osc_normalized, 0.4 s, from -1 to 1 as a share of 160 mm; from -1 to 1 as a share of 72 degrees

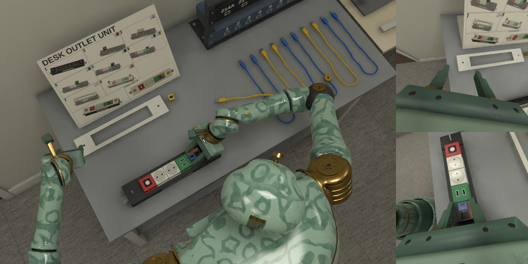R 391 -13 73, 0 59 -81, 100 1 1, 36. L 577 325 162, 54 -19 -82, -34 -94 -1, 59. Base. Camera 34 164 1430, 29 -16 -94, -50 -86 -1

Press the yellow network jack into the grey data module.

[0.239, -0.050, 0.182, 0.001, 0.000, -0.018, 0.35, 0.000, 0.000, 0.000, 0.000, 0.000, 0.000, -0.07, 0.000, 0.000, 0.000]
